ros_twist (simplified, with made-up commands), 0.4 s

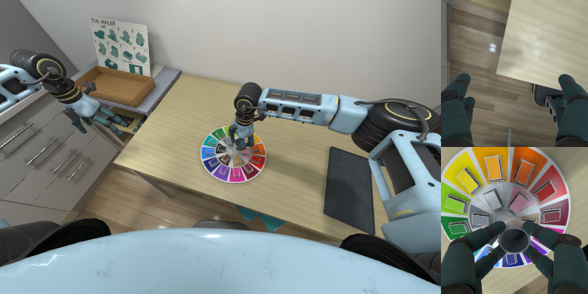R 457 -57 107, -2 0 -100, -87 -50 2, 21, tips 19 -19 130, 19 18 130, -19 19 130, -19 -19 130. L 439 444 195, 0 0 -100, 0 -100 0, 112, tips 19 66 131, 19 -66 131, -19 -66 131, -19 66 131. Base. Camera 122 6 611, 52 3 -85, 5 -100 0

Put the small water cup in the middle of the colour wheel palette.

right_twist: {linear: {x: 0.017, y: 0.027, z: -0.067}, angular: {x: 0.00, y: 0.00, z: 0.00}}
right_gripper: {position: 0.006}
right_thumb: {thumb_x: 0.000, thumb_y: 0.000, thumb_z: 0.000}
right_index: {index_x: 0.000, index_y: 0.000, index_z: 0.000}
right_middle: {middle_x: 0.000, middle_y: 0.000, middle_z: 0.000}
right_ring: {ring_x: 0.000, ring_y: 0.000, ring_z: 0.000}
left_twist: {linear: {x: 0.000, y: 0.000, z: 0.000}, angular: {x: 0.00, y: 0.00, z: 0.00}}
left_gripper: {position: 0.112}
left_thumb: {thumb_x: 0.000, thumb_y: 0.000, thumb_z: 0.000}
left_index: {index_x: 0.000, index_y: 0.000, index_z: 0.000}
left_middle: {middle_x: 0.000, middle_y: 0.000, middle_z: 0.000}
left_ring: {ring_x: 0.000, ring_y: 0.000, ring_z: 0.000}
cmd_vel: {linear: {x: 0.000, y: 0.000}, angular: {z: 0.000}}
